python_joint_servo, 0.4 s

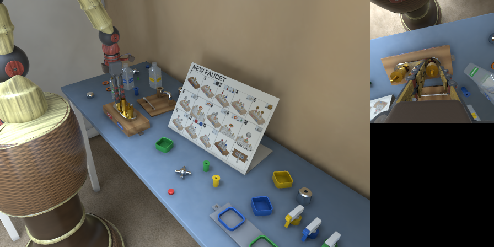R joints -7 1 44 112 0 23 -163, 421 50 105, -1 0 -100, 19 98 0, 38. Torso joints 284. Base. Camera -104 -1052 809, 52 62 -59, 77 -64 0
arm.servo_j([-0.124, 0.022, 0.760, 1.958, 0.007, 0.405, -2.837])
arm.gripper.move(0.038)
torso.move(0.284)
base.move(0.000, 0.000, 0.000)

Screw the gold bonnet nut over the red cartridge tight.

arm.servo_j([-0.126, 0.022, 0.760, 1.959, 0.005, 0.405, -2.833])
arm.gripper.move(0.000)
